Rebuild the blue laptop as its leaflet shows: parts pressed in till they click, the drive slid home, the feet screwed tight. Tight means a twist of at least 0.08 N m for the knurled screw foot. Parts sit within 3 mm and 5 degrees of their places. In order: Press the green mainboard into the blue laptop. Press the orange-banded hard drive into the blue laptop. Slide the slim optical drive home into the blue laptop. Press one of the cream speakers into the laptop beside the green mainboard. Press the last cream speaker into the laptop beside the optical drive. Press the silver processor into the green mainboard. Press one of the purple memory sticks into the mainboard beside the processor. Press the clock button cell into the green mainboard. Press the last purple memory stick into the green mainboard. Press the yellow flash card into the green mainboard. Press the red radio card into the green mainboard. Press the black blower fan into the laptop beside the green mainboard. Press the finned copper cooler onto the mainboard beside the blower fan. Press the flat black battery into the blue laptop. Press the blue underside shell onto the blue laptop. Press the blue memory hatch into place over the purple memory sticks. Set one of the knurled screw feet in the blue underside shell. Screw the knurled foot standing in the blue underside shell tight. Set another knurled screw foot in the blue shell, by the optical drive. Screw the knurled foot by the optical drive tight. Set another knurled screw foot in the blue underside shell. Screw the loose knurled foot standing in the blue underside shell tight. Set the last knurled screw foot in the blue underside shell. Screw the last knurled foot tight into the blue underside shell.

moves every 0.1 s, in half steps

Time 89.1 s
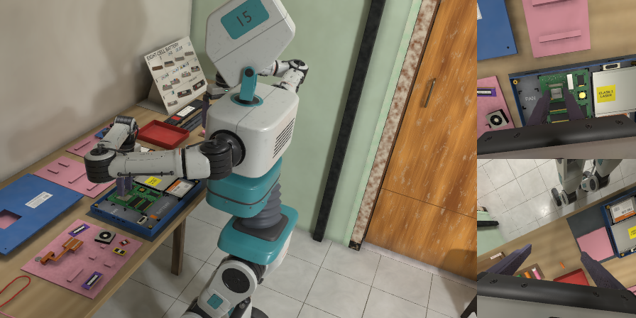C530 R505728709500600500416500446128e576671730 L426759619499600500542500591034e426684544

L500510500501498498500
L500516500
L500516500
L500514500
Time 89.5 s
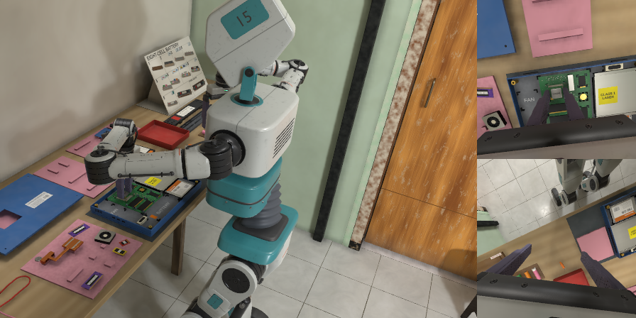C530 R505728709500600500416500446128e576671730 L426762619500600501541499591034e426685544

L500512500
L500510500
L500506500
L500504500
